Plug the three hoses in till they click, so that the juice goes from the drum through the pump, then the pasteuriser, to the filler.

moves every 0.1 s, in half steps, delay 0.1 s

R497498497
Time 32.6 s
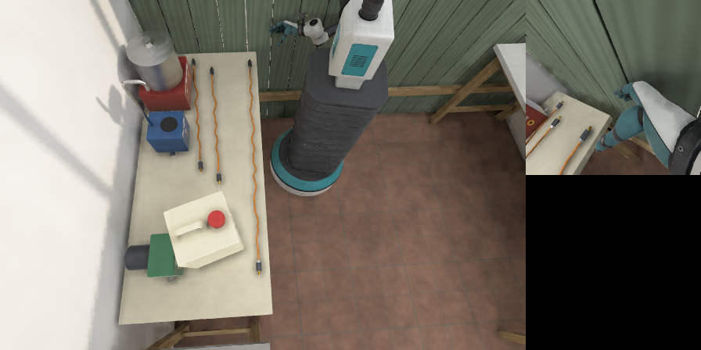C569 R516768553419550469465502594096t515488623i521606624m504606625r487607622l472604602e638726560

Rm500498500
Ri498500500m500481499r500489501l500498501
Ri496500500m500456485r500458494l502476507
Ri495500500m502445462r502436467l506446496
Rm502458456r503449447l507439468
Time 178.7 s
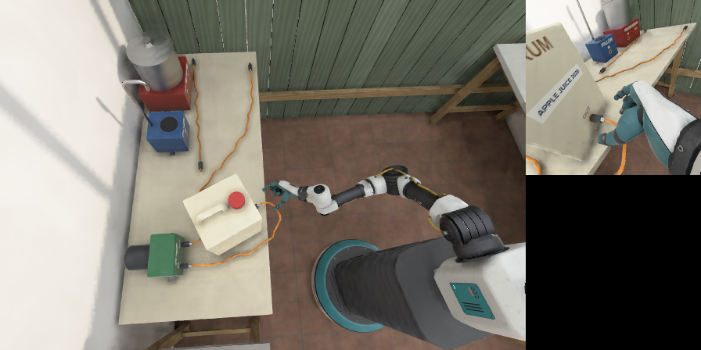C569 R509773324428559462454500589054t515499624i515594626m506544574r490540566l479539559e634743334

hold
hold
hold
hold
hold
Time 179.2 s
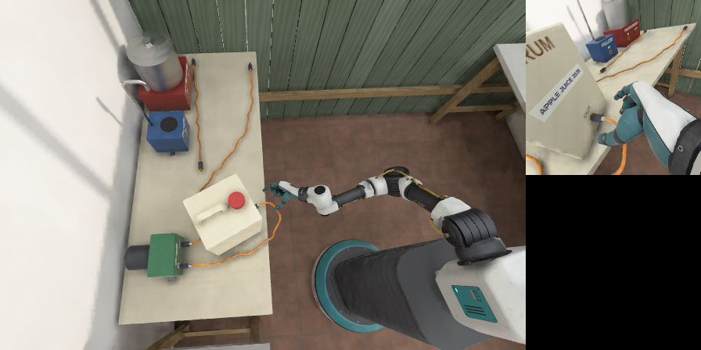C569 R509773324428559462454500589054t515499624i515594626m506544574r490540566l479539559e634743334

hold
hold
R473502492
R445508482499498502500
R430510475499498504500
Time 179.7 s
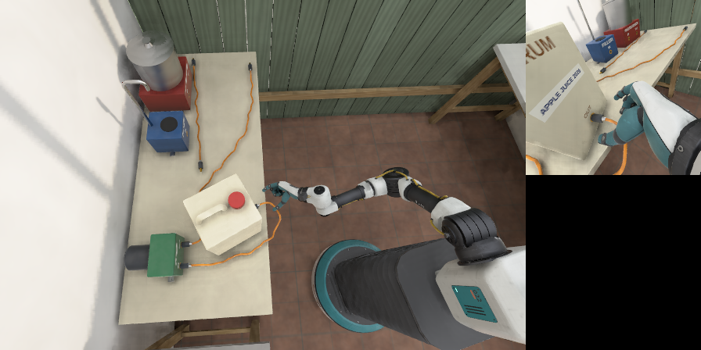C569 R507773323428559462454500589054t515499624i515594626m506544574r490540566l479539559e632744332

R430508475499500504500
R440506475
R452502474499500502500
R464500474
R471496472
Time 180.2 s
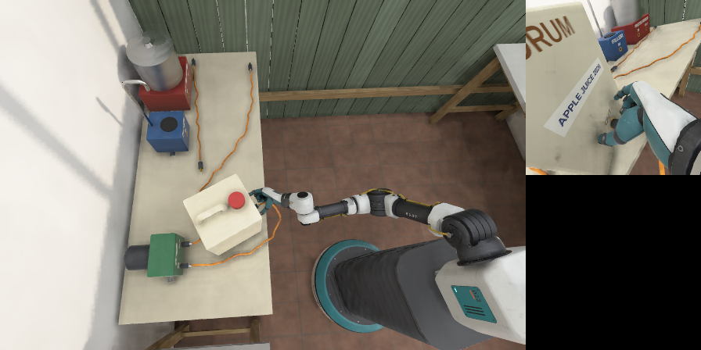C569 R490776317427556461453500588055t511499624i515594626m506544574r490540566l479539559e618752314

R469496465500504503500t508503501i502499500
R464498458t509508502i503493502m500500499r500500499l500500499
R461500453499504502500t511513502i504486502m500500497r500500497l500500497
R455500451497504503500t513514503i505482503l501500497
R459500455497506503500t513515502i505479502m500500497r500500497
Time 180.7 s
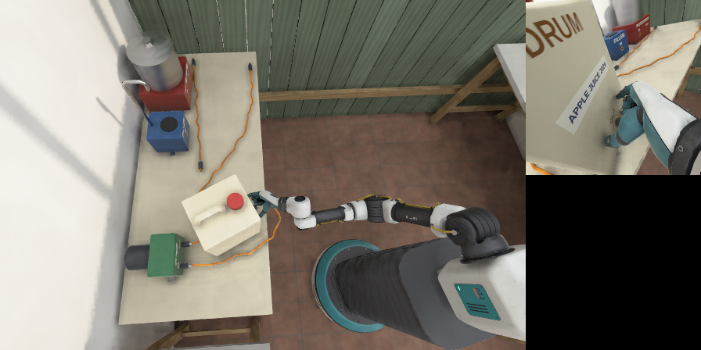C569 R488776313427558463454500589056t502501623i511600624m506544573r490540565l479539558e613754307

R465498457t512514502m500500497r500500497l501501498
R467496461499502504500t511511502i504483502m500500497l500500498
R466496460498502506500t511506502i504487502m500500497r500500497l500500498
R464496461t513501502i504489502m500500497r500500497l500500498
R469496468t515498502i504490502m500500497l500501498
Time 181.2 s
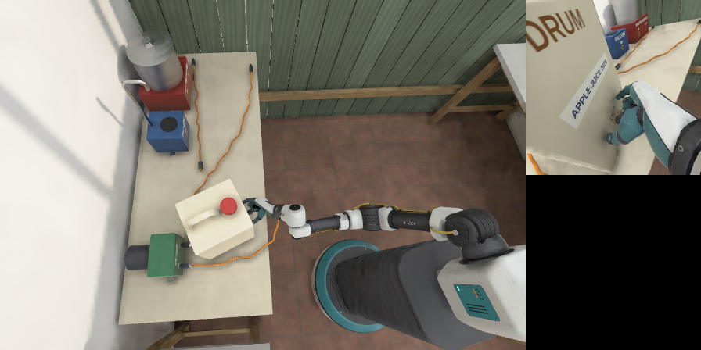C569 R484776307426558466459500591048t500508623i511598624m506544568r490540561l479540555e608755299

R484494482t516495502i504490502m500501498r499501499
R501492496t516494502i504490502m500500501r499501501l500500501
R516488505t516493502i504491503m500500503r500501502l500500502
R527486511t515493501i504492502m500499504r500500503l500499503
R522486510t511495501i502497501m500500503
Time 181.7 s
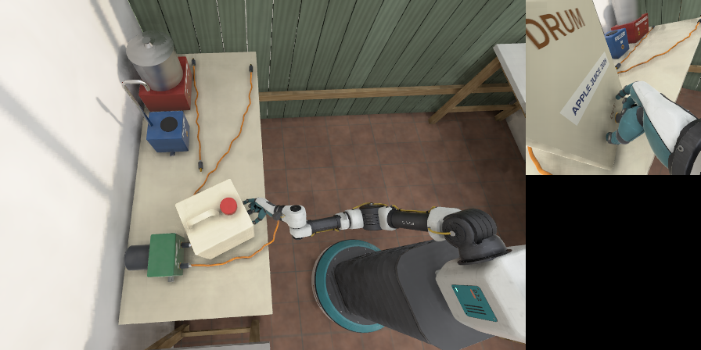C569 R485776307426558465458500591048t504506624i512596625m506544567r490541560l478540554e611755301

Rt506495500i501502500m500500506r500500502l500499502
Rt501497500r500500502l500500502
Rr500500502
Rr500500502l500500502
Rr500500502
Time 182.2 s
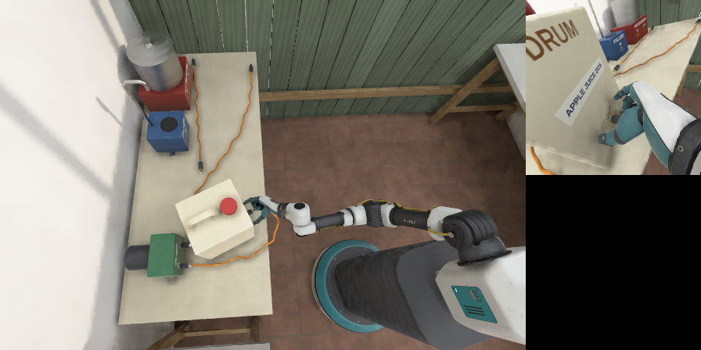C569 R488775309425556465458500591054t515500624i515595626m506544574r490541563l478540557e614755305

R503498500
R504496501r500500501l501500501
R504496501r500499501
hold
hold
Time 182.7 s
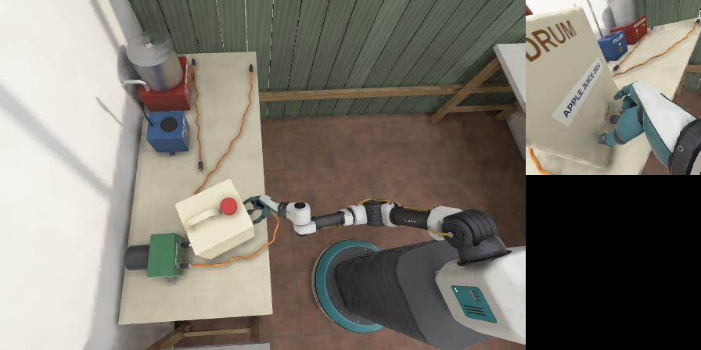C569 R488775309425556465458500591054t515500624i515595626m506544574r490541565l479539559e615755306

hold
R489500491
R477502481500502500500
R475502477500504500500
R478498477502504501500
R482500475502506501500t508501501
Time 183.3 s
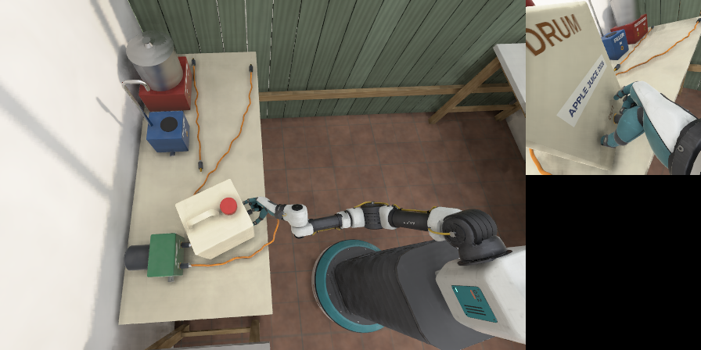C569 R485775308425556466459500591055t508499624i515595626m506544574r490540566l479539559e612755302

R484500472499510502500t512501502
R485500470499512502500t516500502i501498500
R485500468499512502500t520499502i501497500
R485500465499512504500t523498502
R483500463499514504500t526496501
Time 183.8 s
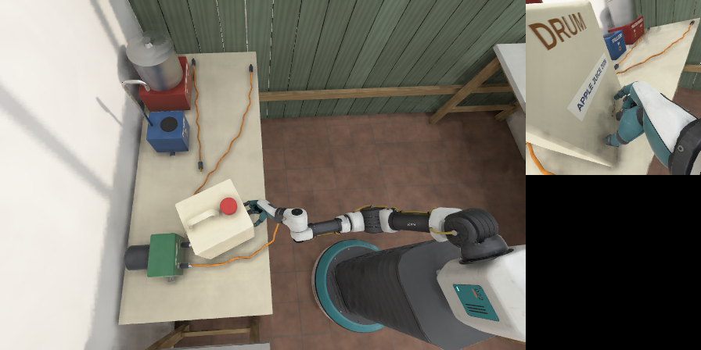C569 R486775305424558469462500593051t500504623i515595625m506544574r490540566l479539559e610756297

R480500464499514504500t528493501i501498500
R479498465496514505500t530490501i500499500
R478498467495516506500t532488500
R479496465497516507500t533487500
R478496464497516507500t534485500i500501500
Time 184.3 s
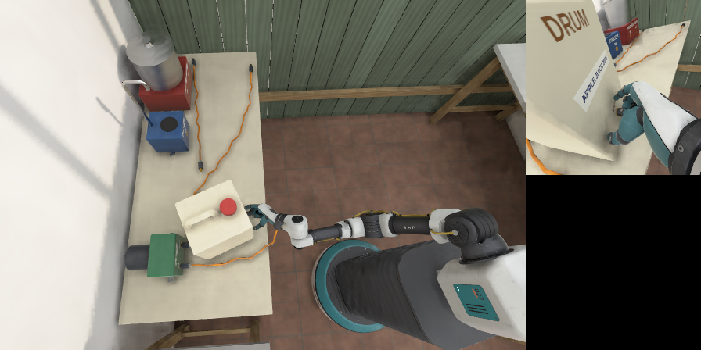C569 R486776301423559474468499595045t499509623i515593625m506544574r490540566l479539559e610757292

R478494464495516506500t535483500
R476494463495516506500t535482500
R475492464497516507500t536480499
R475492464494516508500t536478499
R475492464494516508500t536478498
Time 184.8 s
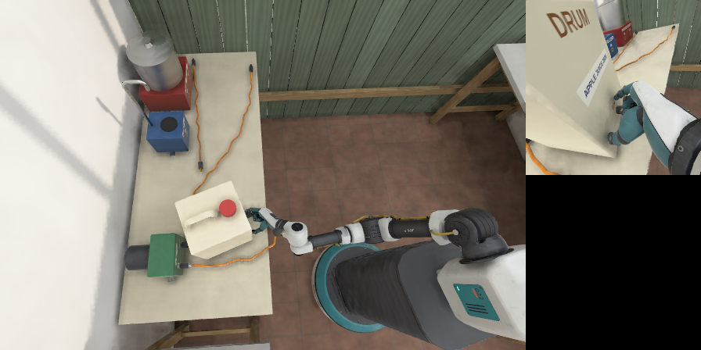C569 R487776298422559480474498597045t499509622i515594625m506544574r490540566l479539559e609758287

R475492464497516507500t537479498
R475494464495516506500
R475494470495518506500t536491499
R475492470494518508500t535492499
Rt535494499
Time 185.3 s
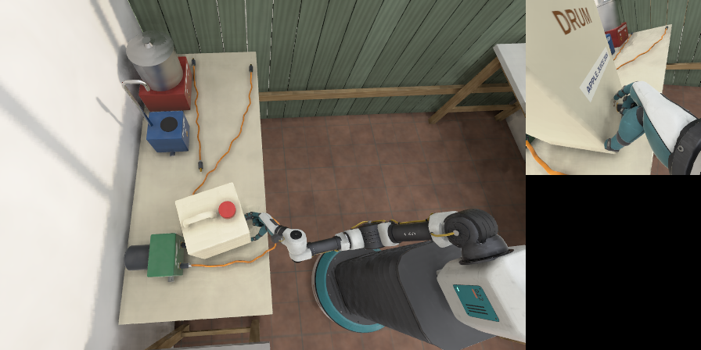C569 R486776294421559485480498598058t501496622i515594625m506544574r490540566l479539559e607757282

R478490480t535495499
Rt534496499
Rt533497500
Rt532498500
Rt532499500
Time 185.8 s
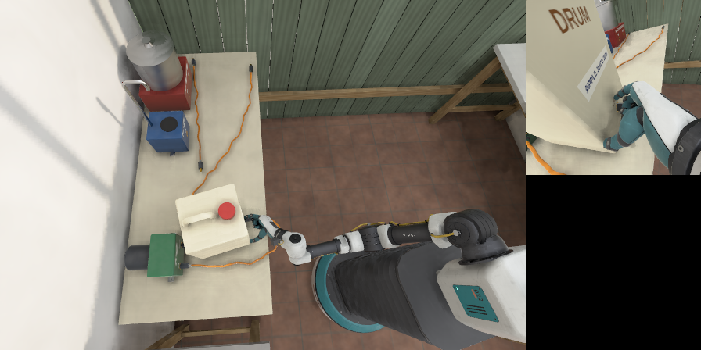C569 R486777292420558486482499598057t503496622i515594625m506544574r490540566l479539559e607757280

R480488489498508506500t532500500
R490488497498504506500t533500500
R502486504496500505500t534500500
R511482512496498505500t533501500
R519478515496496505500t528502499
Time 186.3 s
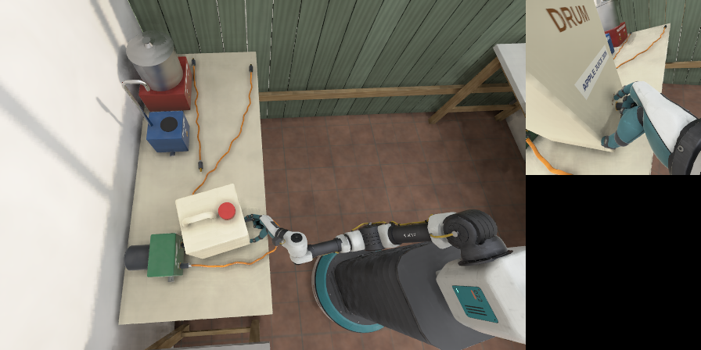C569 R487777292420558484480499598056t511498623i515594625m506544574r490540566l479539559e609758282

R524484514497494503500t521504499
R524488514499496502500t513505499
R520494511497498500500t505506500
Rt486501502
R503496500500500500500t481499502
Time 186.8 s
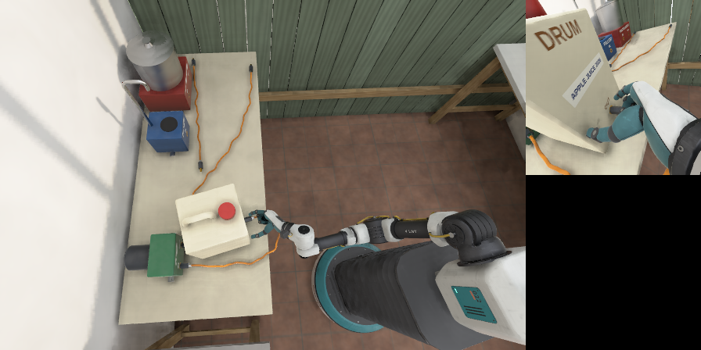C569 R492775296420556479474500597053t540500623i515594625m506544574r490540566l479539559e616760289

Rt482498501
Rt488499500
Rt493500500
hold
Rt498500500
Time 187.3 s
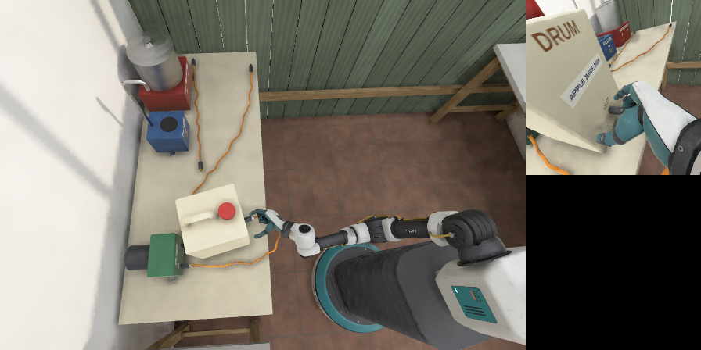C569 R493775296420556479474500597055t517499624i515594625m506544574r490540566l479539559e616760290

hold
hold
R508498499498486496500t500503501i500495501
R517498498498470493500t500512501i500487501m500500498r500501498l500500499
R522498498498460490500t500504500i500496500m500499500r500501500l500499500
R525498497497454488500i500498499m500500501r500500501
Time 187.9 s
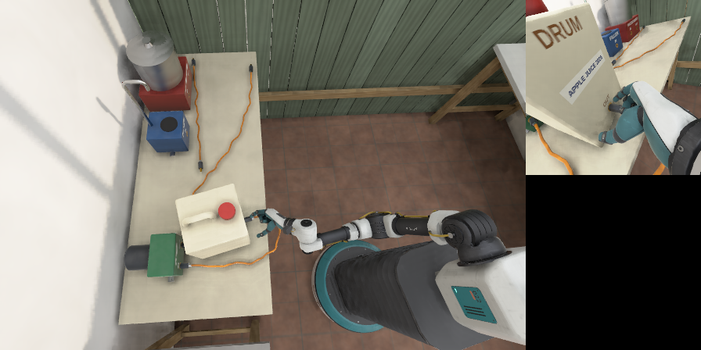C569 R495775296426558467461502592044t515506625i515586626m506544573r490540565l479539559e619760294

R525496497498450486500t500500499i500501499m500500501l500500501
R524496496500450487500i500496500
R522498495501450486500t500503500
R522498495503450487500t500504500i500494500
R522498495503452487500t500504500i500496500
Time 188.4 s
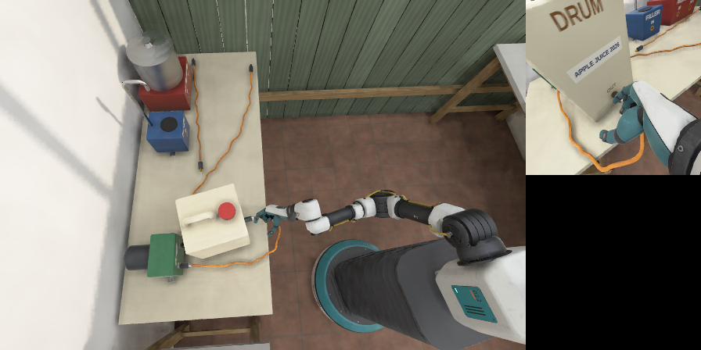C569 R502776294455566440426509566041t515507624i515583625m506543574r490540566l478539560e622754314

R523498493506452487500t500504500i500495500
R523498493506450487500t500504500
R521498493504450488500t500509500i500495500
R521498493507452488500t500504500
R521498493509454489500t500504500i500495500
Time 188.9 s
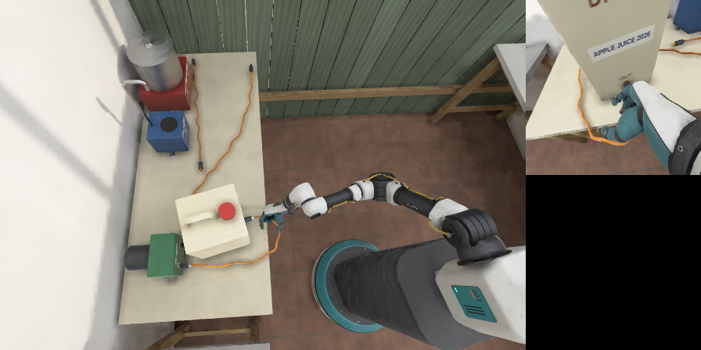C569 R509776292492572431406516528029t515515625i515576625m506543574r490540567l478539560e618743328

R518496494506460492500t500503500
R513496493504470495500t500504500
R509496495504482498500t500507499i500493499m500500499r500500499l501500499
Rt501516497i502484496m500500497r500500497l501500497
Rt500501500i500501500m500500501r500500499l501500500
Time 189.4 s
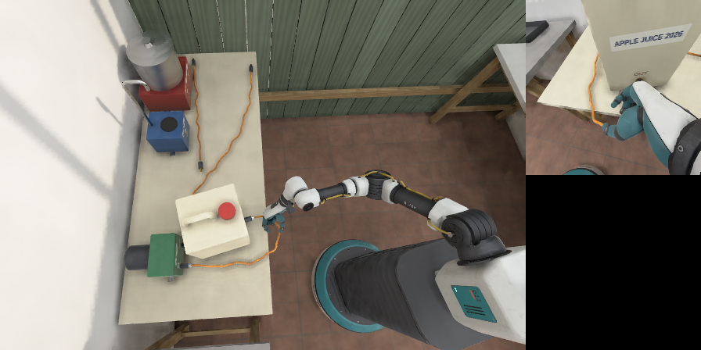C569 R513776291514575435402520502019t515522624i515569625m506543574r490540566l479539559e612739329

Rm500500501r500500501l500500501
Rt499492501
B500496501
B501489502
B502481503
